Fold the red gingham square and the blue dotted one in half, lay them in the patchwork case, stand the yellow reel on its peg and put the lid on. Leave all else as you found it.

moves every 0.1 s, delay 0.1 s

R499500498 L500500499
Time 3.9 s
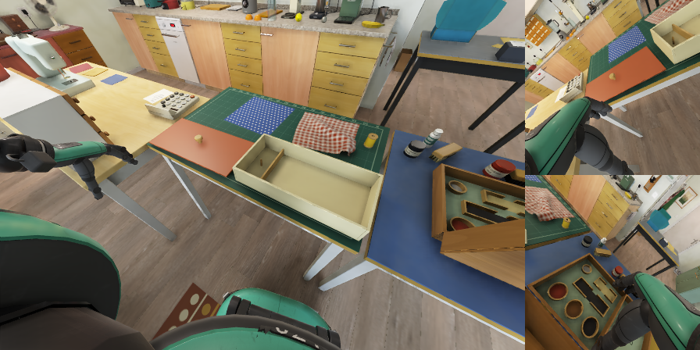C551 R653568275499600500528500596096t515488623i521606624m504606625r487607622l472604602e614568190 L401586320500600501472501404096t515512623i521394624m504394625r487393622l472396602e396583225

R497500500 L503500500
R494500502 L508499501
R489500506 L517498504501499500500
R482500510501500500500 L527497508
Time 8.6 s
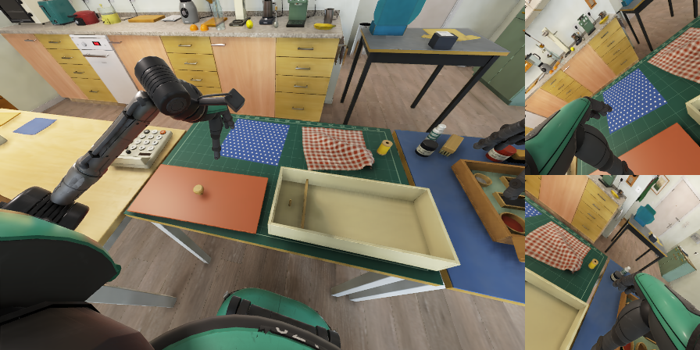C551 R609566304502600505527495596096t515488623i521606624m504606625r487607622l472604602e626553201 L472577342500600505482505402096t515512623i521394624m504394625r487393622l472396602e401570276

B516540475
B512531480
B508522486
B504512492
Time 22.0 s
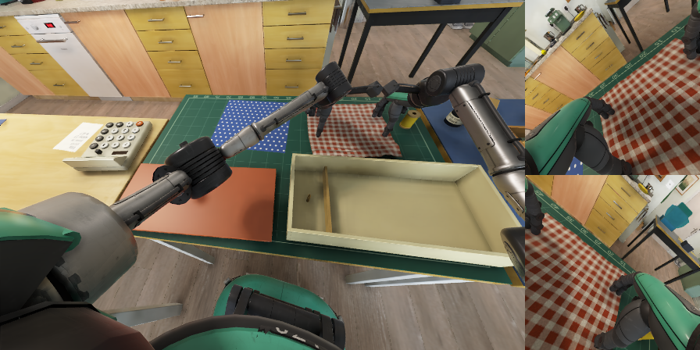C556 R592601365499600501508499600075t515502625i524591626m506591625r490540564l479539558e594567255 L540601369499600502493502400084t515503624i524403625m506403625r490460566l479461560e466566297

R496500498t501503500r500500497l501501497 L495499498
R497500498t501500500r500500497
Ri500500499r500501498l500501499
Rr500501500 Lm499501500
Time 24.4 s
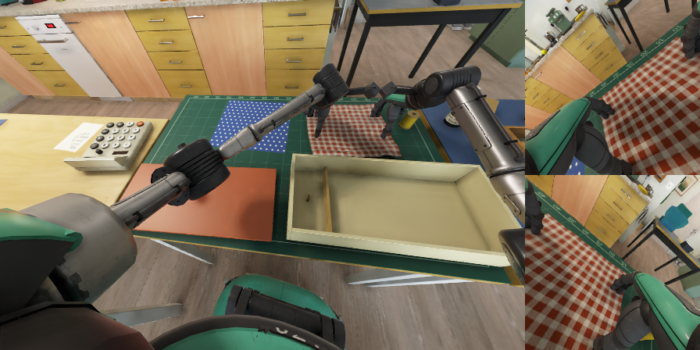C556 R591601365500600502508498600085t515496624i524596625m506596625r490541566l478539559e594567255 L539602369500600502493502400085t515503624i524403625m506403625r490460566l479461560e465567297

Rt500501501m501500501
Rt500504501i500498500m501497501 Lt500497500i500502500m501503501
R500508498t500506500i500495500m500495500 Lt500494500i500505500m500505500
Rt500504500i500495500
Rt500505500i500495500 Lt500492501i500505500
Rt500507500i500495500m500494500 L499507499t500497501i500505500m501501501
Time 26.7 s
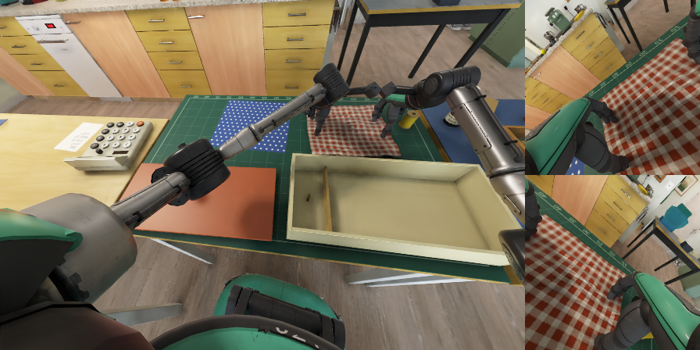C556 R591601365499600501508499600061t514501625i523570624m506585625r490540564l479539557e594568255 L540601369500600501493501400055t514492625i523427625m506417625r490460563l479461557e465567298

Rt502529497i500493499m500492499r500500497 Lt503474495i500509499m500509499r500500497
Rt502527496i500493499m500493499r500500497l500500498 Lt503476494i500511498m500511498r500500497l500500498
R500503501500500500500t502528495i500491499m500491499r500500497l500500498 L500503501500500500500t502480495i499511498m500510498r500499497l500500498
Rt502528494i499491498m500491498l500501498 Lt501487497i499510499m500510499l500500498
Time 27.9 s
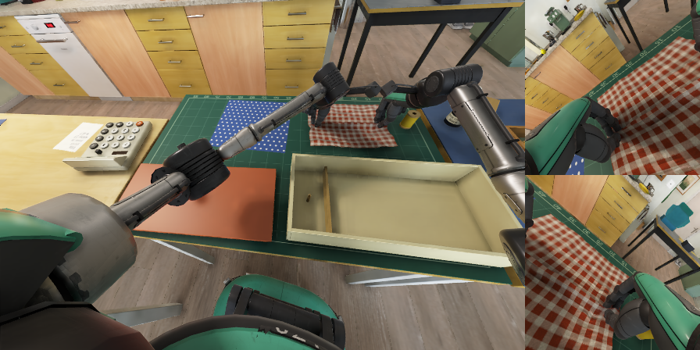C556 R590601364499600500508500600000t516539621i524550625m506556621r490542556l478542551e593567254 L539601369500600501493501400000t517459621i524446625m506445621r490458556l478458551e465567297

R500504498t502516494 L500505498i496514495
R500506498t502517494i495487494m500495499 L500506498t501484494m500502500
Rt503518494i496486494m500495499 Lt501483493i496514495m500502500
R502507499t503518493 L499507498i496515494
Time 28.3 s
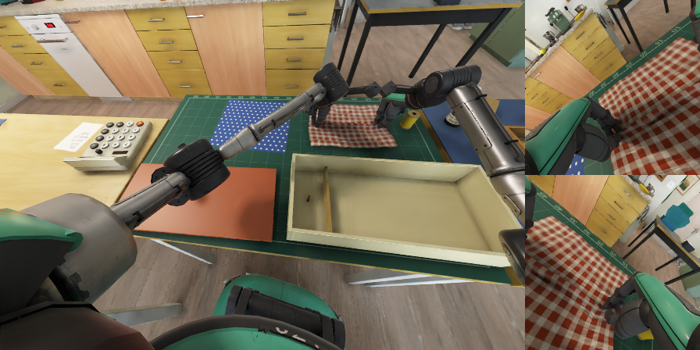C556 R590601365499600501508499600000t514539622i522549625m506554622r490543556l478542550e594567255 L540601369500600501493501400000t516459622i524447626m506448621r490457556l478458551e465567297

Rt504518493m499494498 Lt502482493i496516494m499503500
R502507499t504519492
Ri499484493m500494497 Li496517493m500503499
L500508499t502481492m500503499
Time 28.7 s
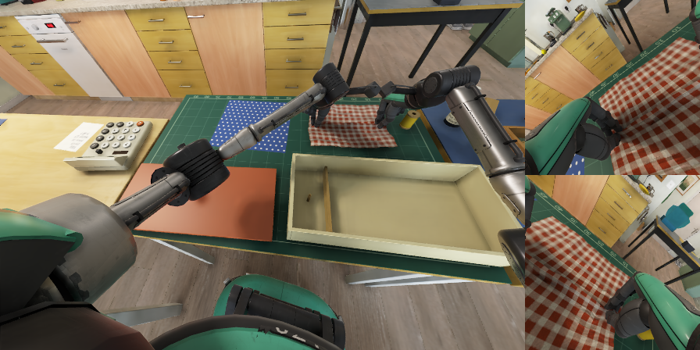C556 R590601365499600501508499600000t513539622i520550625m505553623r490543556l478542550e594567255 L539601369500600502493502400000t516458622i525447626m505450621r490457556l478458551e465567297

hold
Ri496486493 Li495518493
hold
R500504498t503520492i495487494m499493497 L500505499t502481492m500503499
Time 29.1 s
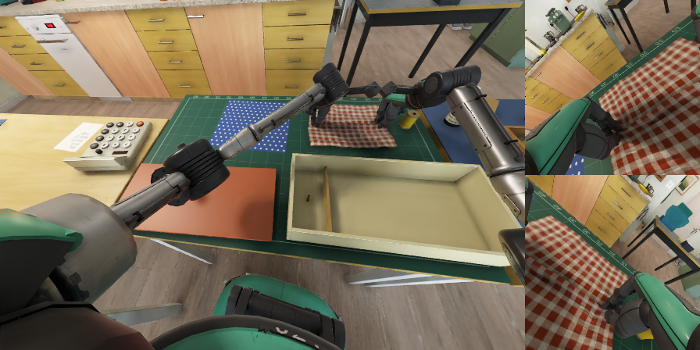C556 R591601365499600501508499600000t514539622i526547625m506554623r490543556l478542550e593567255 L539601369500600502493502400000t516458622i524448626m505451621r490457556l478458551e465567297

R500501498i494489495 L500501498t502480491
R501494498 L500494498
R502486498i499485493 L500487498t502480491
R501476498 L499478499
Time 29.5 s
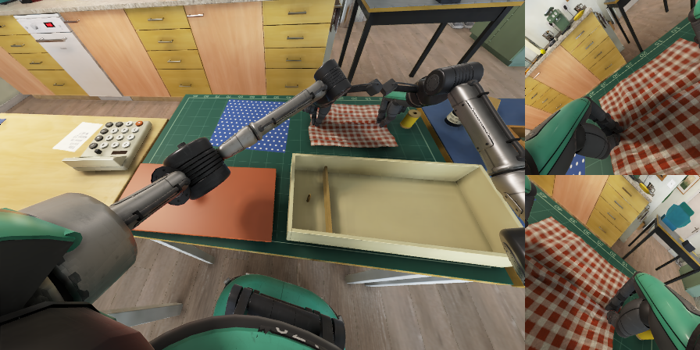C556 R590600364499600500508500600000t510540622i518549625m505553623r490543556l478542550e593567254 L540599368500600501493501400000t516458623i525448626m505452621r490457556l478458551e465566296

R500470499 L499472498
R499467499 L499468498
R499466499i496486494 L500466499
R499464498 L500465499
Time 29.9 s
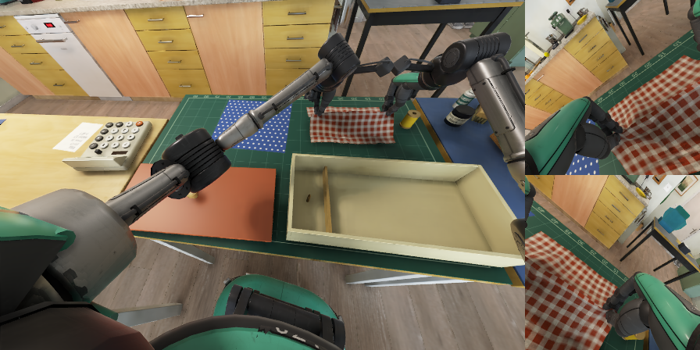C556 R590587364499600500508500600000t513540622i523548625m506553623r490543556l478542550e594563256 L540588368500600501493501400000t516457622i525448626m505452621r490457556l478458551e466563298

R499463499t505520492i495487494 L500464499
R499466499i494489495m500493496 L500466498
R499471498 L499470498
R500479498 L499479499
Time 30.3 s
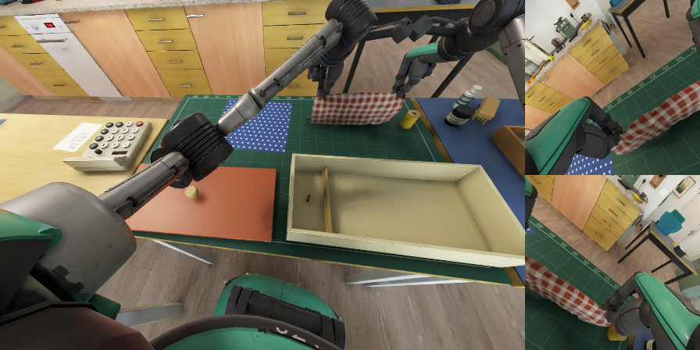C556 R590573364499600500508500600000t512541622i522548625m506553623r490543556l478542550e595557259 L540573368500600501493501400000t515457622i525449626m505452621r490457556l478458551e468556301

R500486499i498485494 L499486500
R500493499 L499494499
hold
Ri495487494
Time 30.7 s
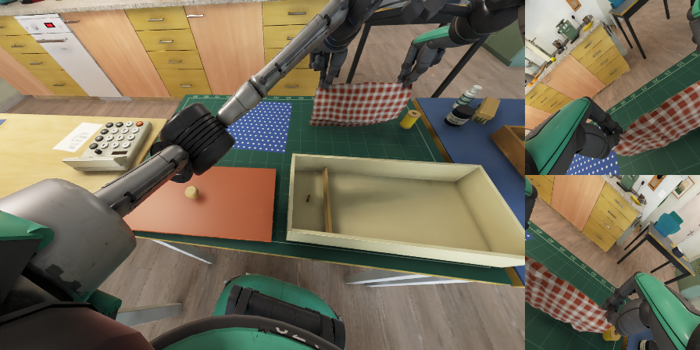C556 R590567364499600500508500600000t513541622i525548625m506554624r490543556l478542550e594554261 L540567368500600501493501400000t515457622i525449626m505452621r490457556l478458551e469553302

hold
hold
hold
R500501498 L499501498
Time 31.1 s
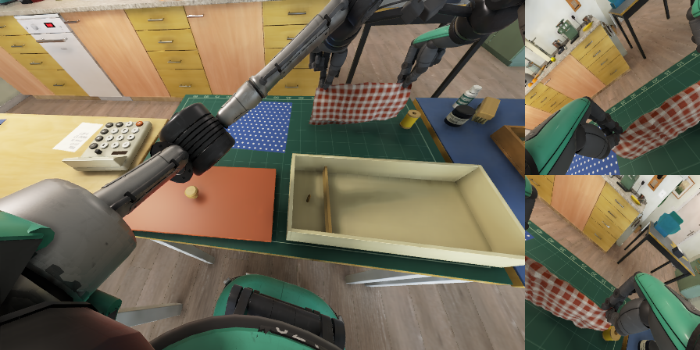C556 R590567364499600500508500600000t513541622i526547625m506554623r490543556l478542550e594554261 L540568368499600501493501400000t515457622i525449626m505452621r490457556l478458551e469553302

R500501497
R500501497 L499501498
R500501498
hold
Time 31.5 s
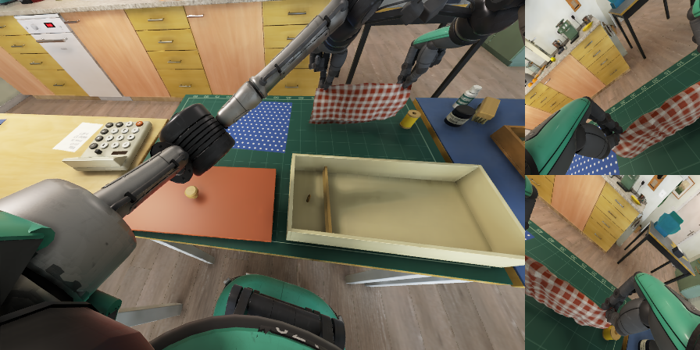C556 R590567364499600500508500600000t513541622i526547625m506554623r490543556l478542550e595554261 L540568368499600501493501400000t515457622i525449626m505452621r490457556l478458551e469553301

hold
hold
hold
hold
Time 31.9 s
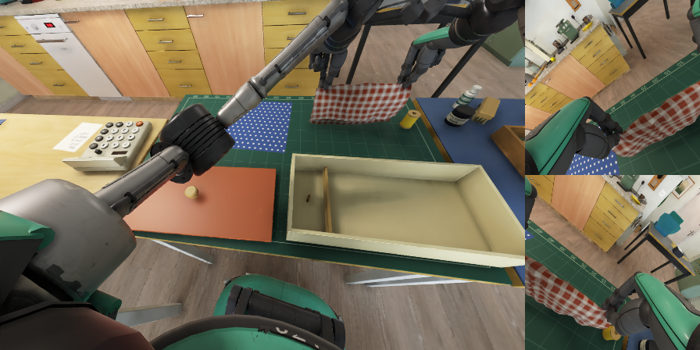C556 R590567364499600500508500600000t513541622i526547625m506554623r490543556l478542550e595554261 L540568368499600501493501400000t515457622i525449626m505452621r490457556l478458551e469553301

hold
hold
hold
hold
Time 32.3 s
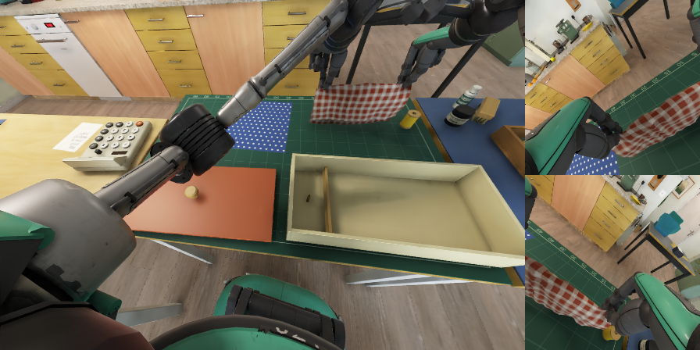C556 R590567364499600500508500600000t513541622i526547625m506554623r490543556l478542550e595554261 L540568368499600501493501400000t515457622i525449626m505452621r490457556l478458551e469553301

hold
hold
R500500497 L499500497
R501499493 L500499493e502495501
R502498487 L502498488e501497501
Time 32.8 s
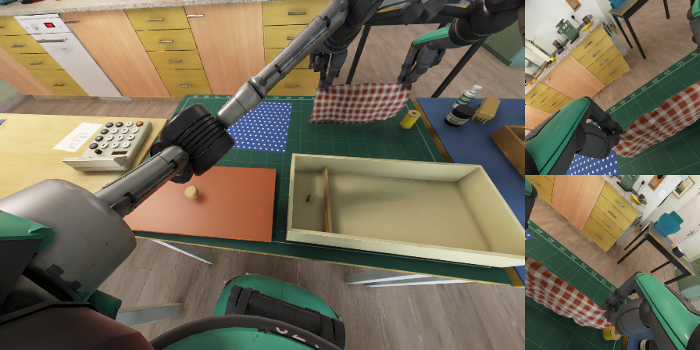C556 R590567364499600500508500600000t513541622i526547625m506554623r490543556l478542550e595554261 L540568368500600501493501400000t515457622i525449626m505452621r490457556l478458551e469553301

R505495478500501500500 L504495480500501500500
R508494470 L506493472e501500500
R511491462500502500500 L508490465499501500500e498494502
R511490457 L509489460499502500500e497489504
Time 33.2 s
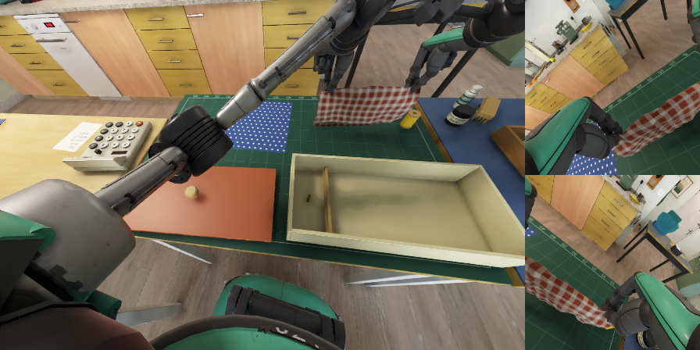C556 R592566356500600500509500600000t513541622i526547625m506554623r490543556l478542550e599557255 L542566360499600501492501400000t515457622i525449626m505452621r490457556l478458551e468553302

R512489454499502500500 L510490457e497488505
R512490454e520502472 L510490457500502500500e499485505
R512492454499501500500 L510491458499502500500e500484505
R512492455499501500500 L509492459e501482504
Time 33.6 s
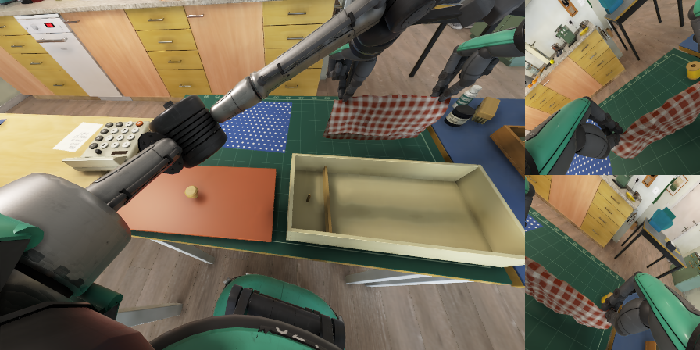C556 R597562338500600500511500599000t513541622i526547625m506554623r490543556l478542550e608560243 L546562344500600501489501401000t515457622i525449626m505452621r490457556l478458551e466549304

R509498457 L506498460498501500500e500484503
R506504460498501500500 L503504462498501500500e498486503
R502514462497501500500 L500513464497501500500e495490503
R499521464496501501500 L498520465497501501500e494493503
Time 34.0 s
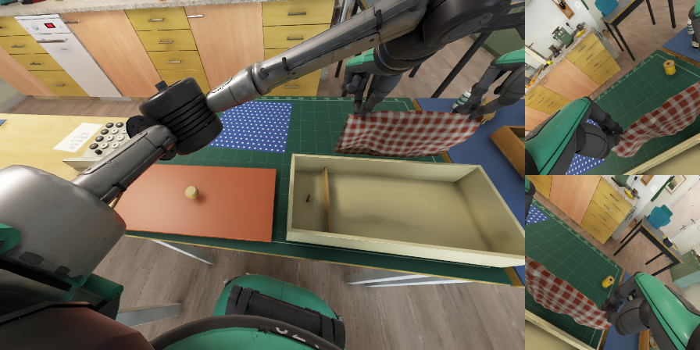C556 R600561321500600500513500599000t513541622i526547625m506554623r490543556l478542550e615561228 L549561327500600499487499401000t515457622i525449626m505451621r490457556l478458551e466543305

R498524465496500501500 L496524467496500501500e494493503
R497526466496500501500 L495526467496500501500e494493503
R497526467496500501500 L495526468496500500500e495492502
R497525468496500501500 L495525468495500500500e496491502
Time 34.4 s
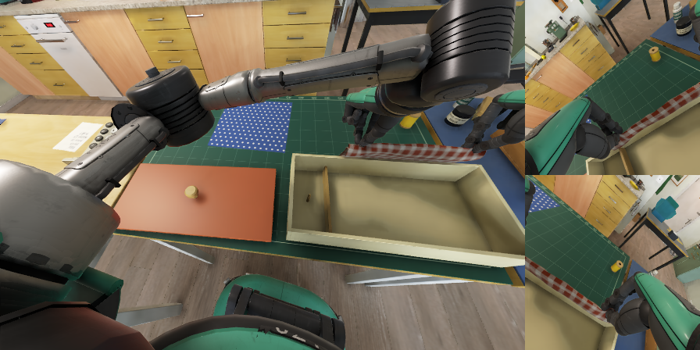C556 R599570307499600495513505599000t513541622i526547625m506554623r490543556l478542550e618563213 L548570313499600495487495401000t515457622i525449626m506451621r490457556l478458551e463539307

R497524468495500500500 L495524469494500501500e498490501
R497524469494500501500 L495523471494500501500e500494500
R497522470494500501500 L496521472494500501500e501495500
R497522471494500501500 L495521472494500501500m500503498e502499500
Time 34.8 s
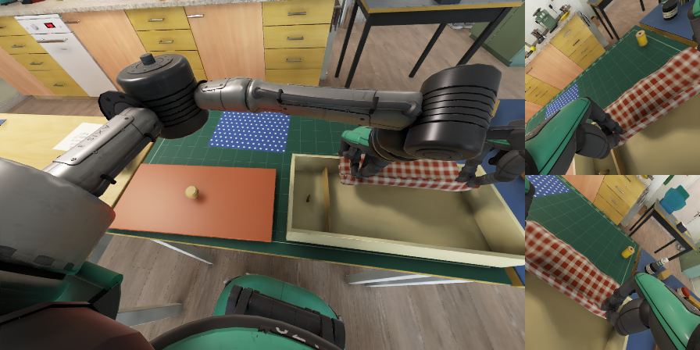C556 R597580294499599488513512598000t513541622i526547625m506554623r490543556l478542550e618563199 L547581301499599488487488402000t515457622i525449626m506451622r490457556l478458551e463535307

R498521473494500500500 L496520474494500501500e502506499
R498519475495500501500 L496519476495500501500e502511499
R498517477496500501500 L497517478496501501500
R498516480496500500500 L497516481496501501500
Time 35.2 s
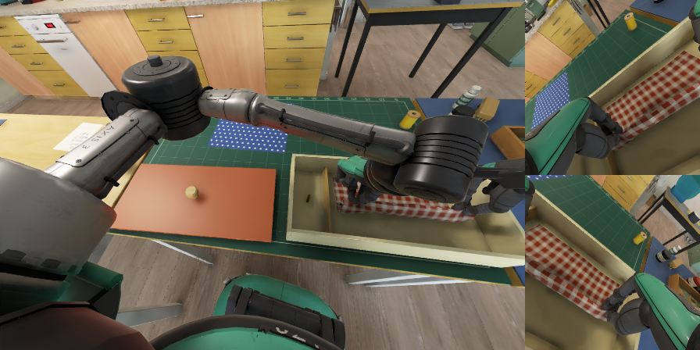C556 R596588284497598481513519597000t513541622i526547625m506554623r490543556l478542550e615566190 L545589290497598481488480403000t515457622i525449626m506451621r490457556l478458551e464536307

R499513484497500500500 L498513484497500500500
R500511486498500500500 L498511487497500500500
R500508489498500500500 L498508491
R500505493 L498506493
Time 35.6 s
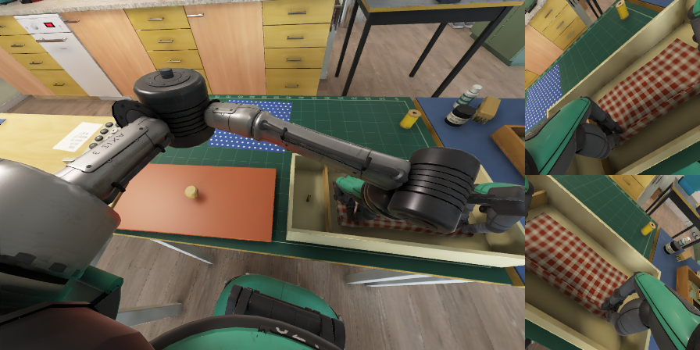C556 R595594277497597477513524596000t513541622i526547625m506554623r490543556l478542550e611568184 L544594283497597476487476404000t515457622i525449626m506451621r490457556l478458551e466540306

R501503496
hold
hold
hold
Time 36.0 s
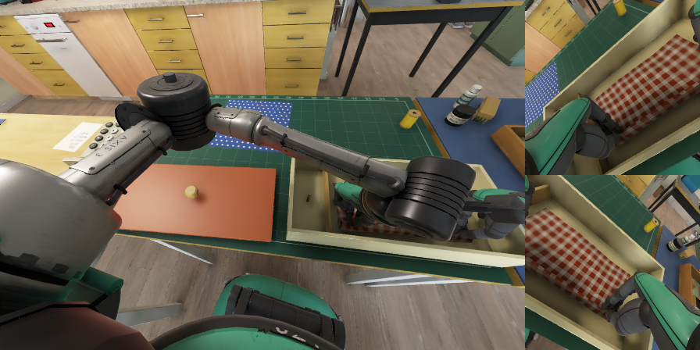C556 R595595275497597475513525596000t513541622i526547625m506554623r490543556l478542550e610569183 L544595282497597476487475404000t515457622i525449626m506451621r490457556l478458551e466541306

R501501501t504516493i495491496m499493497r500499501l500500501 L500501501t502484493i495514494m500501499l500500501
R501501503t503504498i498501499m500502499r500498503 L500501503t501497498i498502498m500493502r500502504
R502500503t502489501i499515501m500511501r500499505l501498505 L500500505t501512501i500488500m501484503r500503508l500501504
R502500503t502484502i499516500m500514502r500499506l501497508 L500500504t501519503i500485500m501482504r500501505l501502505
Rt501483503i499518500m500511502r500499504 L500500502t500519503i500485499m500487502r500500503
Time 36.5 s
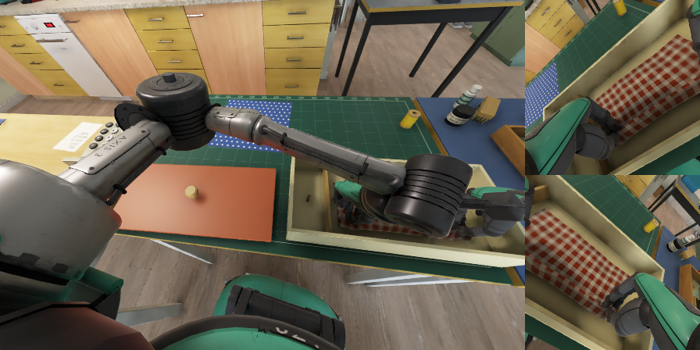C556 R595595276497597475513525596000t515540622i525553625m506558623r490542559l478541553e611568184 L544595283496597476487475404000t515458622i523445626m506444623r490459560l478459553e465541306

Rt500492501i499509500m500505501r500500502 Lt500509501i500493499m500495501r500500502l500500502
Rm500501500r500500502 Ll500500502
Rr500500502 Lr500500502
Lr500500502
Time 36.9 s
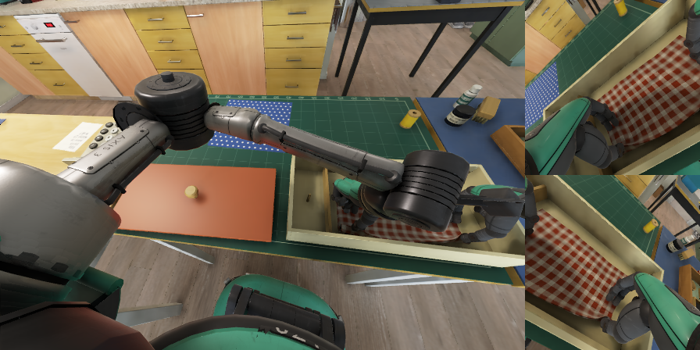C556 R595595277497597475513525596029t515525624i524569625m506569625r490541563l479539559e612568185 L544595284496597475487475404028t515475624i524431625m506432625r490459564l478460557e465541306

Rr500499501 Ll501500501
Rr500499501 L500499499
R500495499 L500494499
R500487499r500500501 L500487500l500501501
R500476502 L500477503
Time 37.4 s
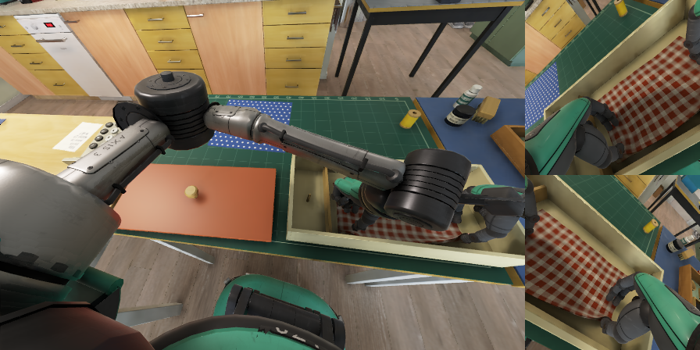C556 R595594277497597475513525596029t515525624i524569625m506568625r490540565l479539559e612568185 L544594284496597475487475404029t515475624i524431625m506432626r490459566l479460559e465541306

R499469506t500497500i500503500m500504500 L499469507t500503500i500497500m500496500e496478503
R495466513t500491500i500509500m500509500 L495466514t500509500i500491500m500491500e489470505
R490468519501500501500t500486500i500514500m500514500e518477537 L490467521501500500500t500514500i500486500m500486500e482466505
R483476526502501500500t500483500i500516500m500516500e511486543 L482476527t500516500i500484500m500484500e473476506
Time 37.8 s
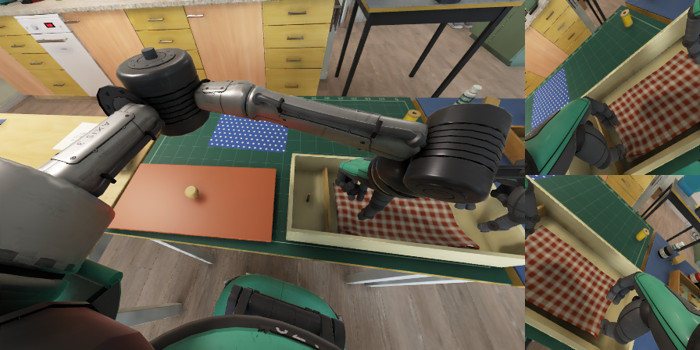C556 R594582281497597475513525596036t515521624i524572625m506573625r490540566l479539559e617562193 L544583287497597476487476404036t515479624i524428625m506427626r490459566l478461560e463532307

R475485531503501500500t500483500i500517500m500517500e502501551 L475484532502500499500t500517500i500483500m500483500
R468493535504501500500t500483500i500517500m500517500e492515557 L468493536503500499500t500518500i500483500m500483500
R463498537504500500500t500484499i500515499m500516500 L464499539503501500500t500516499i500485499m500484499
R462499538504500500500 L463501539503501500500t500510499i500491500
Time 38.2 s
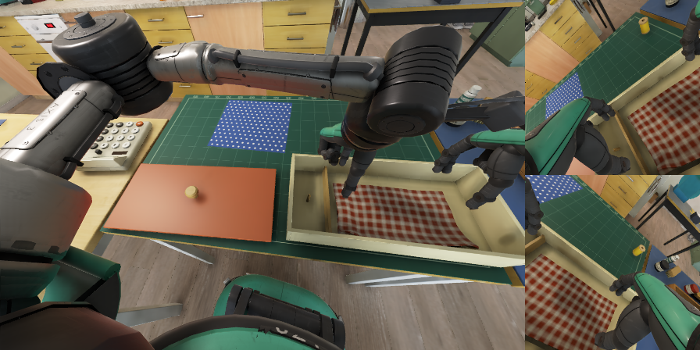C556 R585575294497598478514522596080t515500624i524595626m506594626r490540566l479539559e619561211 L534575301498598478487478403080t515500625i524405626m507405626r490459566l478461560e449525309

R462499538504500500500 L463501539504501500500
R462500537504501500500 L462500538504500500500i500499500m500499500e457501493
R462500536504501499500 L463500538504500499500e460506491
R462500537505500499500 L463500538504501499500
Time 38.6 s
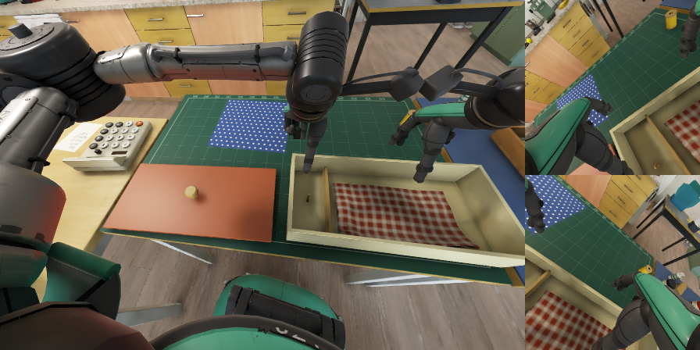C556 R570575310497598482515518597096t515489623i524604625m506604625r490540566l479539559e610566233 L518575318497599483486483403096t515511624i524396625m507396625r490459566l478461560e430526307

R462501537505500500500 L463501539503501500500
R463501537504501500500 L463500539503500500500
R463501537504501500500 L463501538504500500500
R463501538504501500500 L463502538504500499500
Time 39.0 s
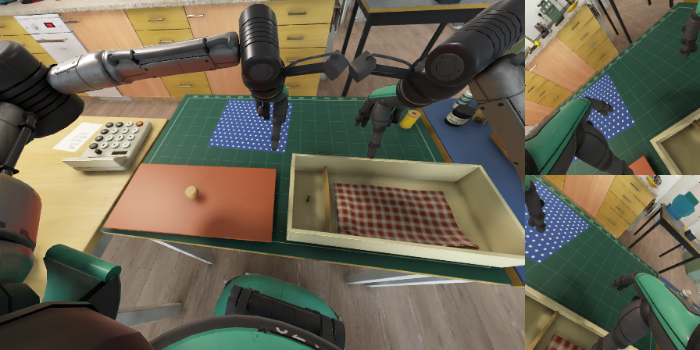C556 R554575326498599487516513598096t515489623i524604625m506605625r490540566l479539559e598567250 L503575334498599488484487402096t515511624i524396625m507396625r490459566l478461560e414528302

R463503537504500500500 L463502538504500499500
R463505537504500500500 L463504538503501500500e483502489
R464507537504501500500 L463507538503501500500e487501491
R464509537504501500500 L464508538503500499500
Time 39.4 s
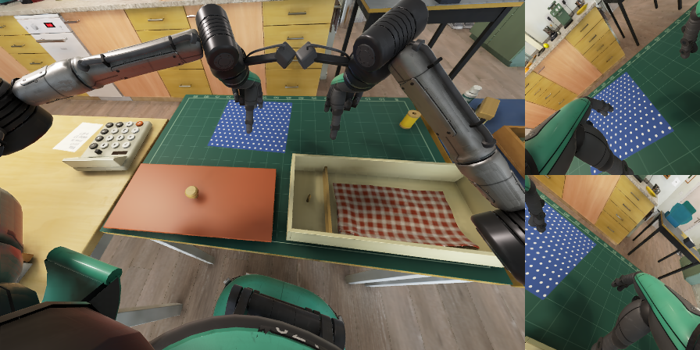C556 R538576343499600492516508598096t515489623i524604625m506605625r490540566l479539559e585564263 L488576351499600492484492402096t515510624i524396625m507396625r490459566l478461560e404530296

R464511537504500501500 L464510537503500499500
R464511537504500501500 L464510537503500499500
R464511535e461479518 L464509537503500500500
R467511531503501500500e466473517 L468509533503501500500
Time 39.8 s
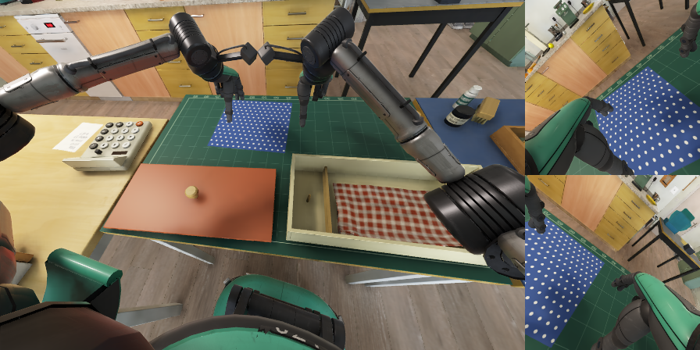C556 R523580359500600496517504598096t515489623i524604625m506605625r490540566l479539559e569559271 L472580368500600496483496402096t515510624i524396625m507396625r490459566l478461560e399531292

R473509527e469470514 L473507528503501500500
R481507519503500501500e475477509 L480506519
R488503512e482483505 L487503512
R495503504e489491503 L494502505
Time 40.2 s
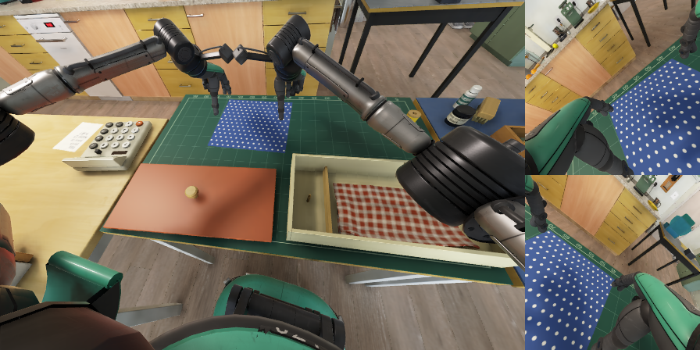C556 R511583371501600499518501598096t515489623i524604625m506605625r490540566l479539559e557548277 L461583380500600499482499402096t515510624i524396625m507396625r490459566l478461560e398532291

R499502500
hold
L501500498501500500500
hold
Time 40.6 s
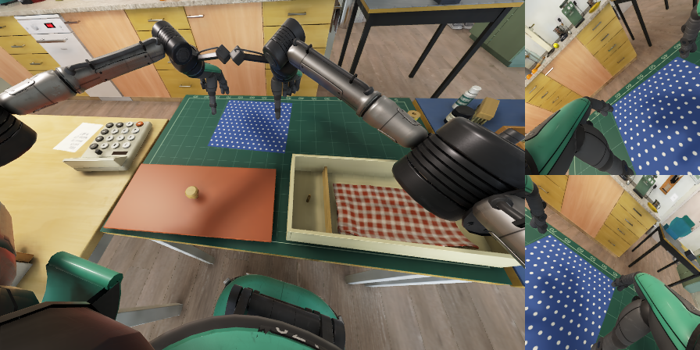C556 R510584373500600500518500598096t515489623i524604625m506605625r490540566l479539559e555546277 L459584382500600499482499402096t515510624i524396625m507396625r490459566l478461560e398533291

hold
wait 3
R501499498 L500499499
hold
hold
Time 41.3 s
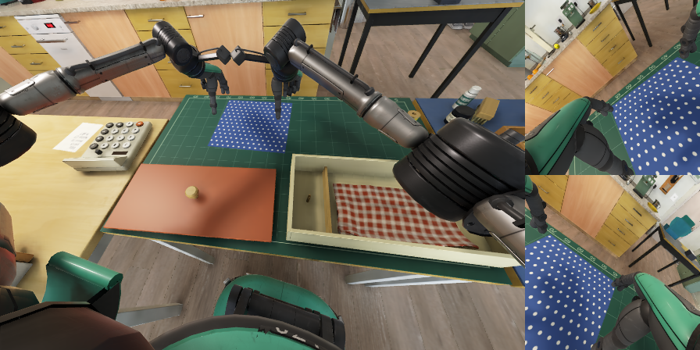C556 R510583373500600500518500598096t515489623i524604625m506605625r490540566l479539559e556546277 L459584382500600500482500402096t515510624i524396625m507396625r490459566l478461560e398533291

hold
R500504498 L500504499
R501509499e496499501 L501509499
R502517500e497498501 L501517500501500499500
R503521500501501499500e496499501 L501522501
